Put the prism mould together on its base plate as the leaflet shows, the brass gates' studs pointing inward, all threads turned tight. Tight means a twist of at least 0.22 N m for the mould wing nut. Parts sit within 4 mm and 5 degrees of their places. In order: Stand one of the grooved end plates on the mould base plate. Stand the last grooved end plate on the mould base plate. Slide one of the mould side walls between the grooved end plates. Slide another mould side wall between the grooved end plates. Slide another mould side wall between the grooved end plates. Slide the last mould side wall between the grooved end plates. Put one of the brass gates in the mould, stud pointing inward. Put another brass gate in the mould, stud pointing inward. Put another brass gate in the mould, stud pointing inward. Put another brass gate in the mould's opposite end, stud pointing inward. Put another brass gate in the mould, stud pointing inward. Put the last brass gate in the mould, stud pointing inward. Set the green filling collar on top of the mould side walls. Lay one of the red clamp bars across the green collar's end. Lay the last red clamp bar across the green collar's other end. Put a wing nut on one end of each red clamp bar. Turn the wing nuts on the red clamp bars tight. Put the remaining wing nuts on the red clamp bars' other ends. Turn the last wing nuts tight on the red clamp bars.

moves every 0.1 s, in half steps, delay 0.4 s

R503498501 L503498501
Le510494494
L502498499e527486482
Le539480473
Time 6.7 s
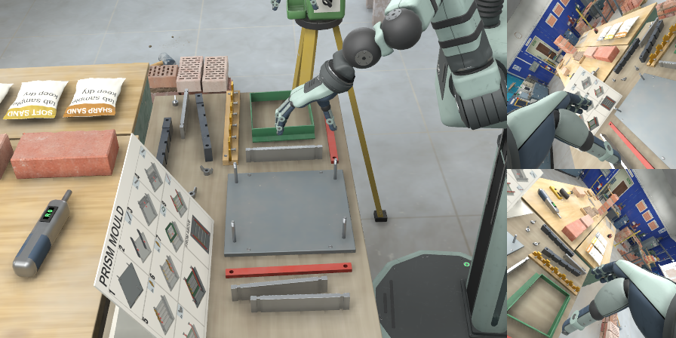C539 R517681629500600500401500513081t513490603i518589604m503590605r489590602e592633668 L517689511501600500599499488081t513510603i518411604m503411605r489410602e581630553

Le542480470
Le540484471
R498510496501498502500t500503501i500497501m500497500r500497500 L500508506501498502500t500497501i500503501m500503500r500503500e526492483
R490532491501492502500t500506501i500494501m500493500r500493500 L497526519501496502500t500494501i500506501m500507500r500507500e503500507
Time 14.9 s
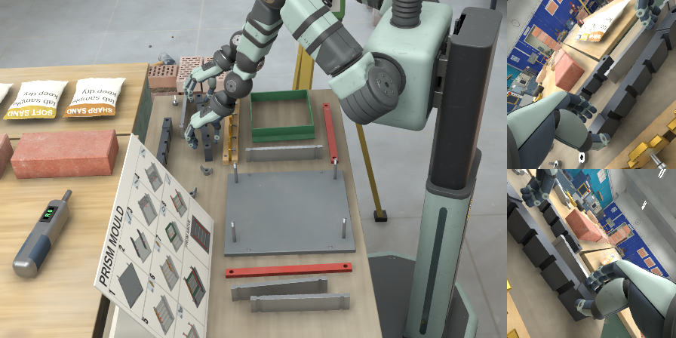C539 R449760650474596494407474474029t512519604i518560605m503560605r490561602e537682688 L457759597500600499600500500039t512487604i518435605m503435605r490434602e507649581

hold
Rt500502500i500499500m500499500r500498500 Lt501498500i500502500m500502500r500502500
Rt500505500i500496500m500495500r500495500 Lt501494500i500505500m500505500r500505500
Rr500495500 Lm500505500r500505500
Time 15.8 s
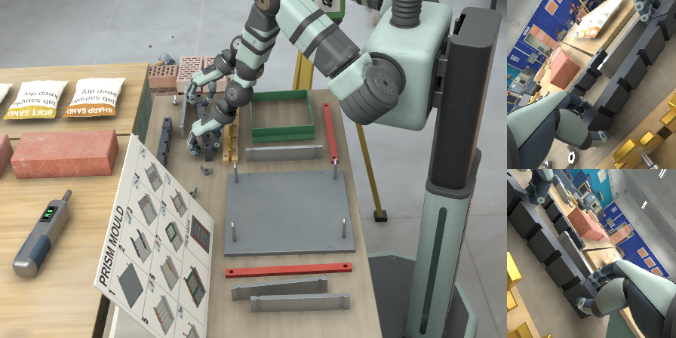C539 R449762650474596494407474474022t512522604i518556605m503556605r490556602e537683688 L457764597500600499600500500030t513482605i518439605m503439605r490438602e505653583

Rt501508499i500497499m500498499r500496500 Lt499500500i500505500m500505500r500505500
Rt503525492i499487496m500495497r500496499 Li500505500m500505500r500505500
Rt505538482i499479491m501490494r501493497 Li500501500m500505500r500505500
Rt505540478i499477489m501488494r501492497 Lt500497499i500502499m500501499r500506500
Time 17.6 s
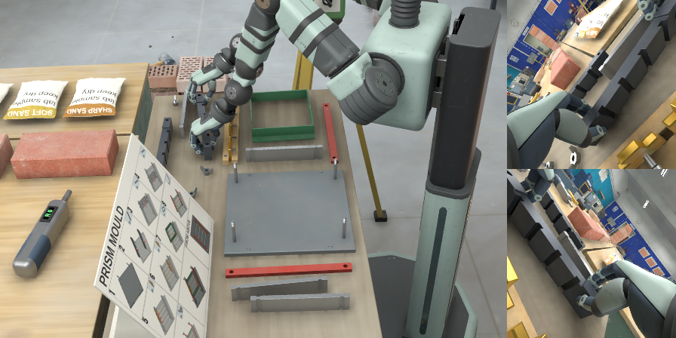C539 R449761650475597495407475473014t513524604i517551605m505550605r490548602e537682688 L456764597501600499600499499014t513476604i517449605m504450605r489453603e506651582

R537454506500480500500e531478522 L575454515501478497500e544474497
R551474507500474500500e534490531 L602476523501472497500e529484497
R555484508501470502500e534498531 L612488526501468497500e511498506
R555492503501468502500e532502530 L612496526499468498500e502508516
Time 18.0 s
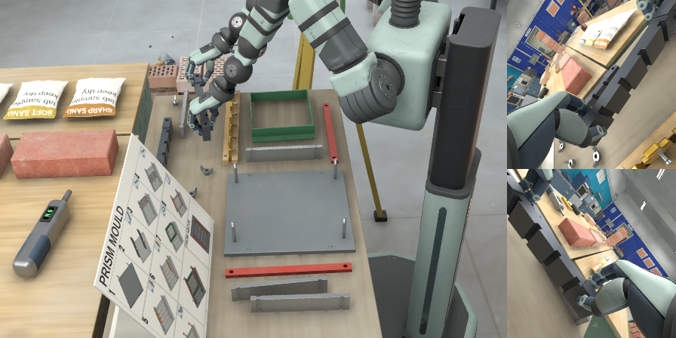C539 R449743650474596494407474473014t513524604i517551605m505550605r490548602e541672689 L457746597500600499600500500014t513476604i516449605m504450605r489453603e515639576

R552494500499472503500t504540477i500478489e528502525 L604496522500470500500e495514519
R543494500498478501500 L585496517502474499500e500514522
R530492499500484500500 L561496512501482497500e499514518
R516494498 L535496505501490497500
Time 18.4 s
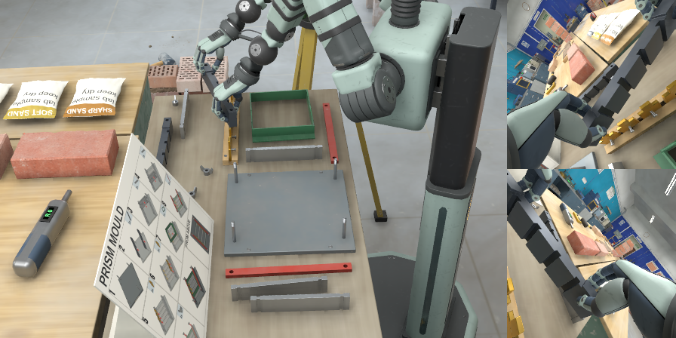C539 R457737651476597491412474459014t513523604i517551605m505550605r490548602e549669695 L473740600501600499599499515014t514476604i516449605m504450605r489453602e523634576

R507494497500498500500
L503496497t503460477m499511495r501508496
hold
hold
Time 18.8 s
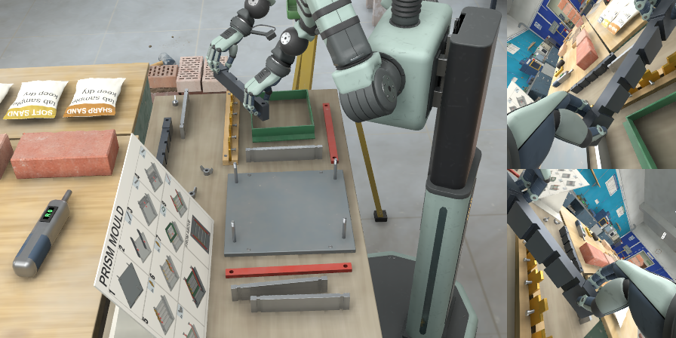C539 R466737652478596485422473443014t513523604i517551605m505550605r489549602e555668700 L491740605500600500594500534014t514476604i516449605m504451604r489453602e524636580

hold
L503494497499498498500t503460477m502510496
R504492498 L503494497
hold
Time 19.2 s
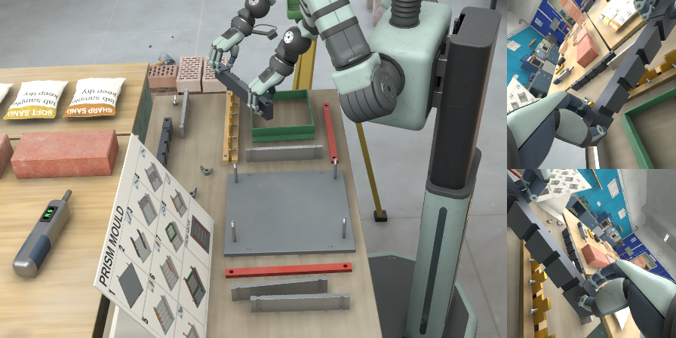C539 R467737651479596485424474441014t513523604i517551605m505550605r489549602e555668700 L494740606500600500593500536014t514476604i516449605m502451604r489454602e524637580

hold
B500500502
B499500509
B498499518
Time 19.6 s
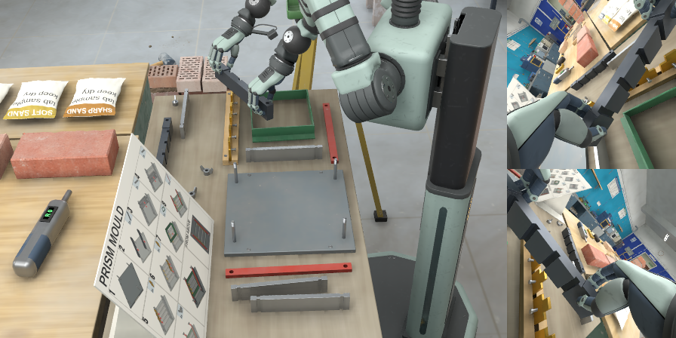C539 R468737652479596485423474441014t513523604i517551605m505550605r489549602e555668700 L494740606501600500593499537014t513476604i516449605m503451605r489453602e524637580

B496499528
B495499537
B495499546
B494498555
B493498562
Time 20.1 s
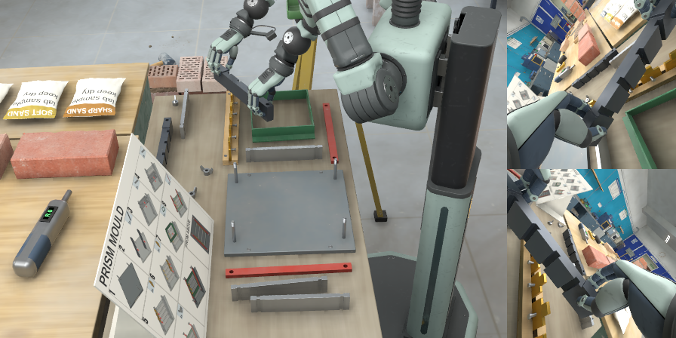C539 R466737649479596484425474439014t513523604i517551605m505550605r489549602e553668699 L494740604501600499592499539014t513476604i516449605m503451605r489453602e524637579

B492498568
Lt502460478m501511495r502509496 B491498572
B490498577
B490497580
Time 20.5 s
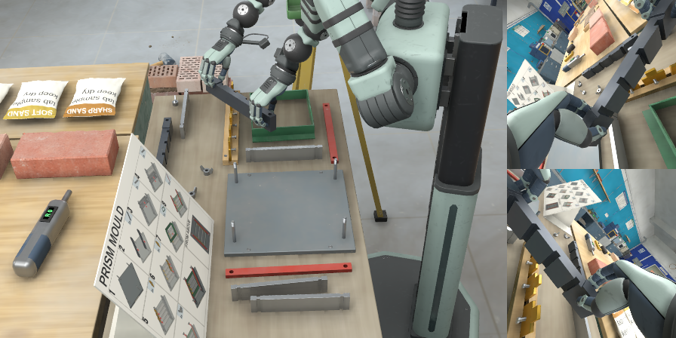C539 R462737631481596482434474430014t513523604i517551605m505550605r489549602e541668693 L495740590501600500586499551014t513476604i516449605m503451605r489453602e528637570

B491497583
L504494498500500500500 B491497583
B490497581
B490497580
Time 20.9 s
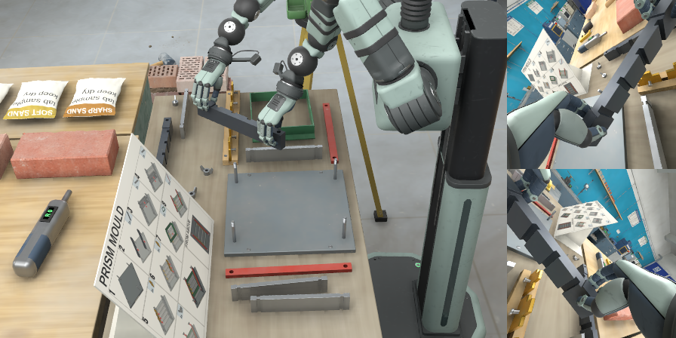C539 R460737603486597478450474418014t513523604i517551605m505550605r489549602e524668680 L501740570501600500573499568014t513476604i516449605m503451605r489453602e537637557

B491498579
B491498575
B492498568
B493498563
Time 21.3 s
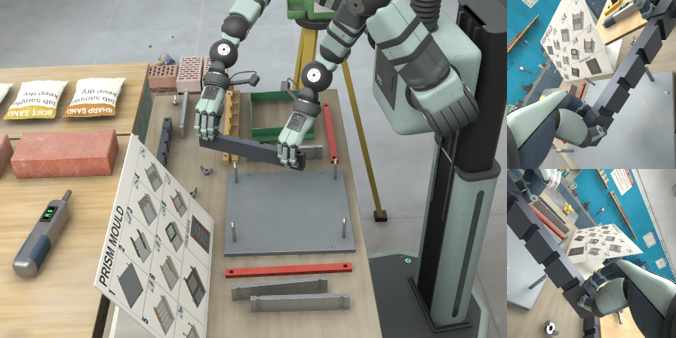C539 R463737574490597476469474409014t513523604i517551605m505550605r489549602e508668661 L510740551501600500557499582014t513476604i516449605m504451605r490453602e551637545

B493498556
B494498548
B495499540
B497499531
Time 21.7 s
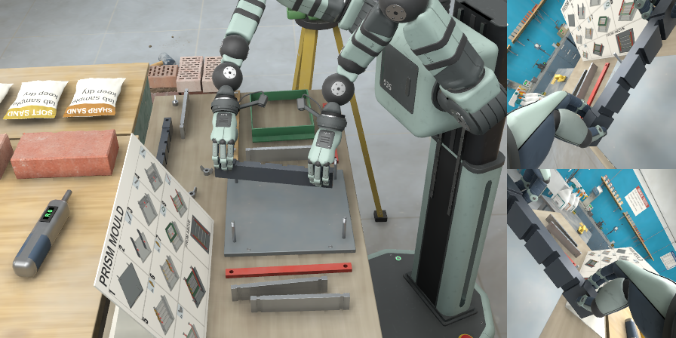C539 R475737543497597474492474404014t513523604i517551605m505550605r489549602e498668640 L527740531501600500535500594014t513476604i516449605m504451605r490453602e566637537

B497499521
Lt501460478 B499500511
hold
Ri500479490r501491496
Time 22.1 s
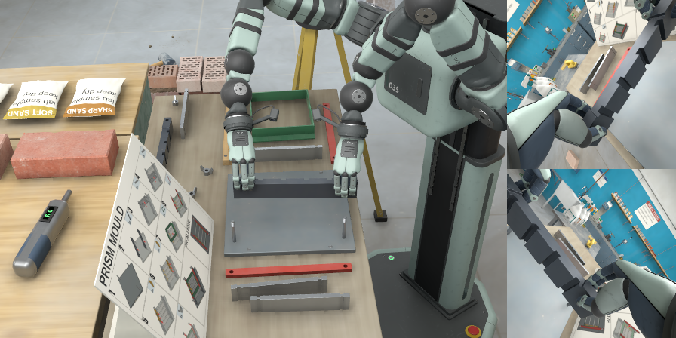C539 R486737526501597474507474404014t513523604i517551605m505550605r489549602e494668626 L538740523501600500521500598014t513476604i516449605m504451605r490453602e576637533

hold
hold
hold
R494498490503502501500 L492498486
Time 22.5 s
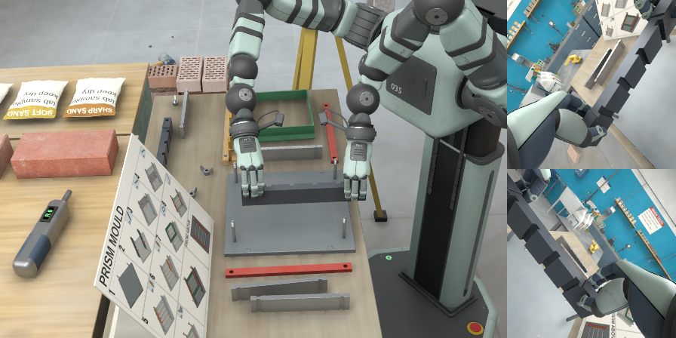C539 R489737522502597474511474404014t513523604i517551605m505550605r489549602e493668622 L542740520501600500517500599014t513476604i516449605m504451605r490453602e579637533

R479502476504502500500 L480502472504502500500
R468508463504502500500 L468508459506502500500
R466510460504502500500 L467510455506502500500
R477510470504504500500 L476510469
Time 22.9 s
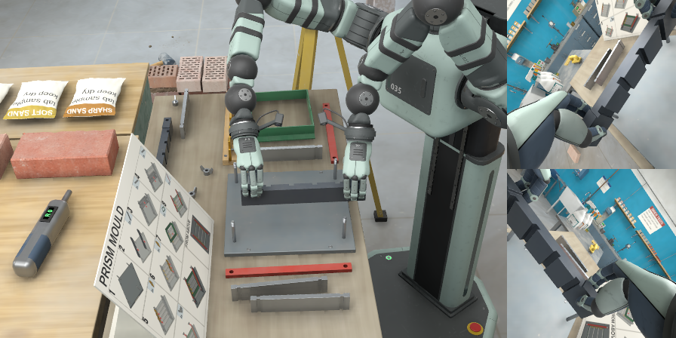C539 R489737522502597474511474404014t513523604i516551605m505550605r489549602e493668622 L542740520501600500517500599014t513476604i516449605m504451605r490453602e579637533

R491506489 L490508487503500501500
R501500502 L500500500
hold
hold
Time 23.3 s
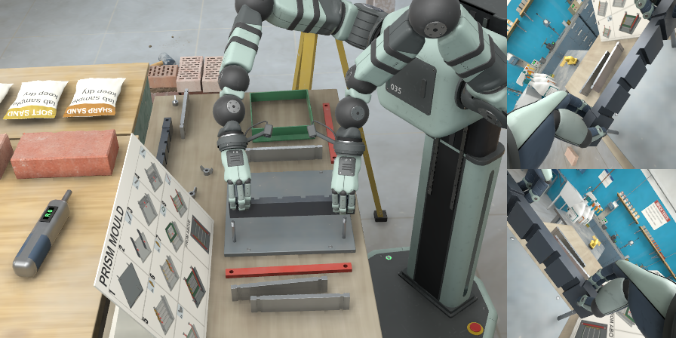C539 R481741514502598478509478403014t513524604i516551605m505550605r489549602e493671613 L534744512502600504518495598014t513476604i516449605m504451605r489453602e576640527

hold
L502496499t501460477i500523489r501509495
hold
R504492500
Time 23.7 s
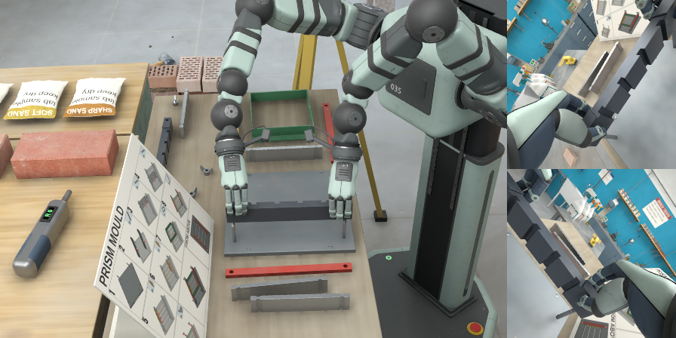C539 R481742514501598479509479403014t512523604i516551605m505550605r489549602e493672610 L533745511501600505518495598014t513476604i516449605m504451605r489453602e575641525

hold
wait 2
L503494503
R504494500500498500500 L502496506
R505498502 L502498506
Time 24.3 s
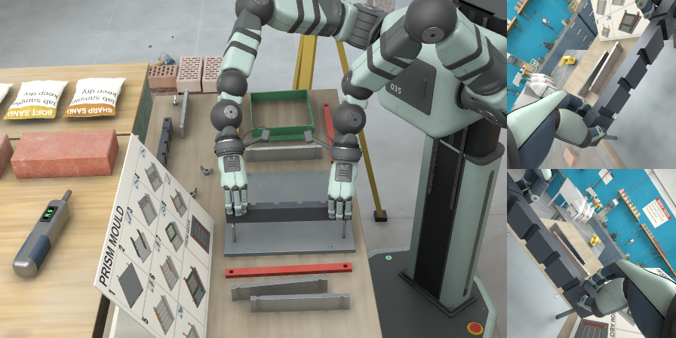C539 R480742513501598479509479403014t512523604i516551605m505550605r489549602e493672610 L533745511501600505518495598014t512476604i518449605m504451605r489453602e575641525

R503502503 L503500503
R505506502 L503506503
R505508502 L503510503502500499500
R502508504 L502510504
R500504504 L500506506
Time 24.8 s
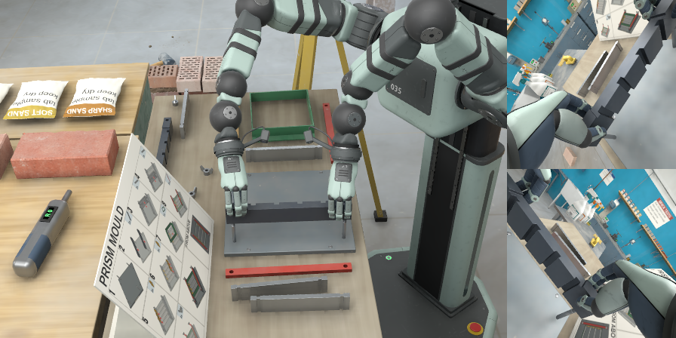C539 R480743513502598479510479403014t512523604i516551605m505550605r489549602e493672610 L533746512501600505518495598014t512476604i518449605m504451605r489453602e574642526

R506500500 L504500500
R511496495 L509498496
R511494500 L509496501
R507494508 L506496509
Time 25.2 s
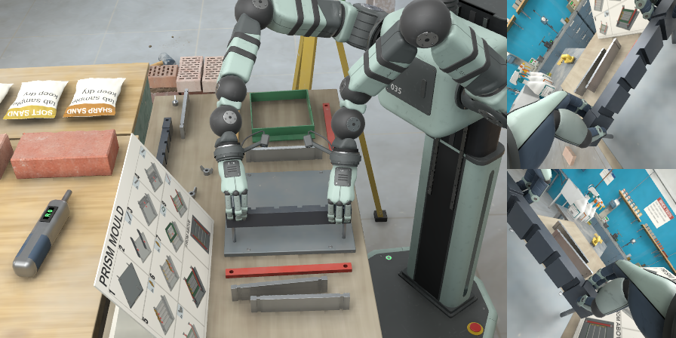C539 R480746514502598479510479403014t512523604i516551605m505550605r489549602e493674609 L533749512501600505517495598014t512476604i518449605m504451605r489453602e572643526

R503494503498500501500 L502496504
R500494496 L498496496
R501496497 L499498498
R505498502 L503500503
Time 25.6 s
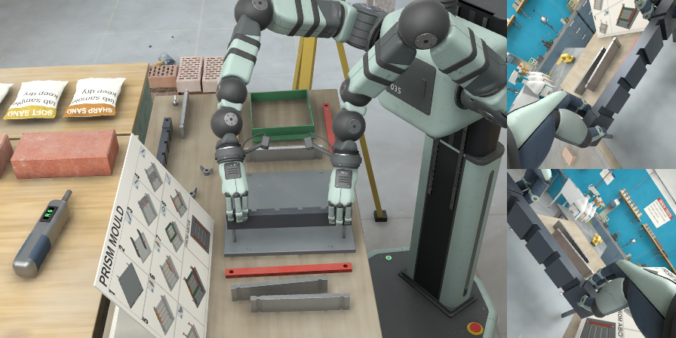C539 R481747513502598479509479403014t512523604i516551605m505550605r489549602e493674609 L533750512501600505517495598014t512476604i518449605m504451605r489453602e572644525

R506498504
hold
L503492503
hold
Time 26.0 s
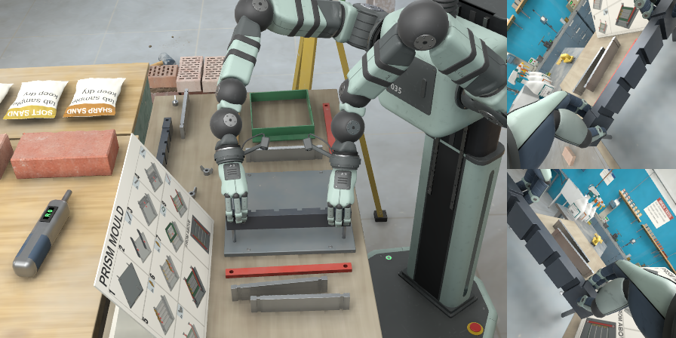C539 R480747513502598479510479403014t512523604i516550605m505549605r489548602e493675609 L533750512501600505517494598014t512476604i518449605m504451605r489453602e571645525

R504494500r501490495 L505494502
R504506500 L503508503
R503520503 L503522503
R503532503 L503534501
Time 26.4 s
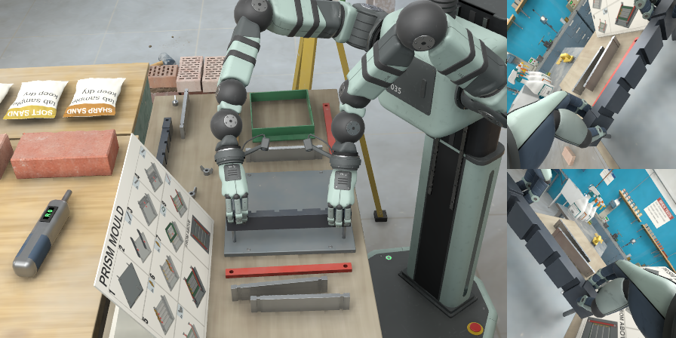C539 R480748513502598479510479403014t512523604i516550605m505549605r489548602e493675609 L533751512501600505517495598014t512476604i518449605m504451605r489453602e571645525

R503534501 L503536503
R504528500 L503528503
R505516502 L505518502
R505504502 L505506502
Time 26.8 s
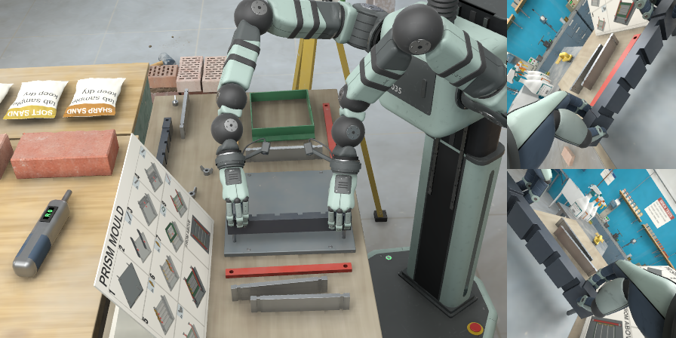C539 R481751513502598479510479403014t512523604i516550605m505549605r489548602e492677608 L533753512501600505517495598014t512476604i518449605m504451605r489453602e569647525

R503496503
hold
hold
hold
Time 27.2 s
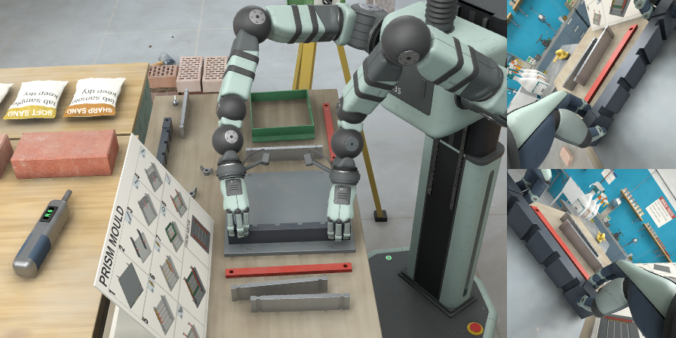C539 R481759513502598479510479403014t512523604i516550605m505549605r489548602e492681607 L533761512501600505517495598014t512476604i518449605m504451605r489453602e564652526

R503498501t503533485i501483492m499490495r502493497 L503500503500500500500t501467485i499517493m500508496r501507497
Rt500512497i501494498m499497499r501497499 Lt499488497i500506498m500503499r501502499
Rt500499500i499500500m501500500r499500500 Lt500501500i501500500m500499500r500499500
Ri497501500m501501500r499501500 Li501499500
Rm501501500 Lm500499500r500499500
Rt500501500i499501500m500501500r500501500 Lt500500499i499500500m500499500
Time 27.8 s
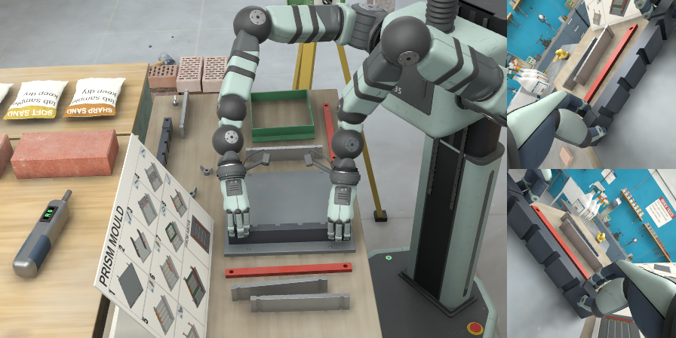C539 R480759513502598479510479403015t512523604i517550605m505549605r489548602e492682607 L533761512501600505517495598014t512476604i517449605m503451605r489453602e564653526

Rt500499500i500503500m500503500r500503500 Lt500502500i499498500m500497500r500497500
Rt500496500i500508500m500508500r500508500 Lt500506500i500494500m500493500r500494499
Rt500496499i501507500m499508500r501509500 Lt500505500i500492499m500491499r500488499
Rt500499500i501504500r501507500 Lt500502500m500494500r500491500
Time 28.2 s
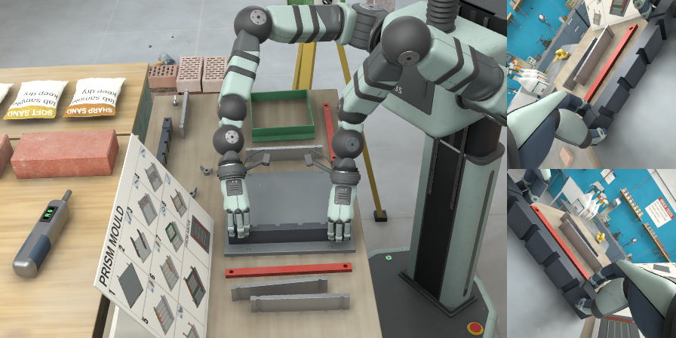C539 R481758513501598478510478403019t512520605i516552605m505551605r489550602e492682607 L533761512501600505517495598018t513478605i518446606m503448605r489451602e564653526

Rm499502500 Lt500499500i500499500m500498500
Rt501502500i501500500
R503494501t501500500i501502500m499502500r500503500 L502494499t500502500i500499500m500498500r500497500
R503474501t500498500i500503500m500503500r500504500 L502476499i500498500
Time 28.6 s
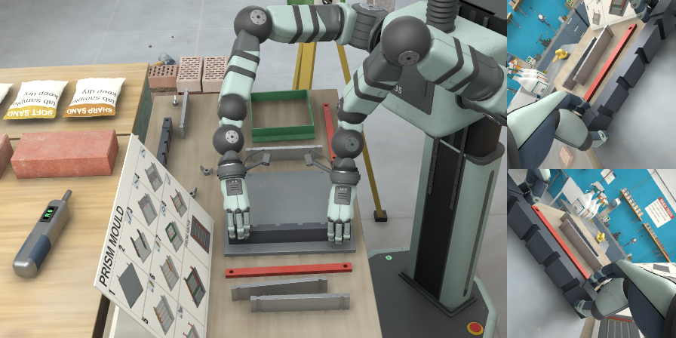C539 R481759513501598478510478403030t512517604i516559605m505558605r489558602e492682607 L533761512501600505518494598030t513483604i517440605m503441605r489443601e564653526

R503448501t500501500i500500501m499500500r500500499e502478510 L502454499t500501500i500499500r501498500
R500426511503506501500i500499500m500499500r500498500 L500428500500502500500t500504500i500496500m500496500r501496500
R495420524506512500500r500498500 L494416502498508501500
R487444542511522500500 L477436507498518501500r500497500
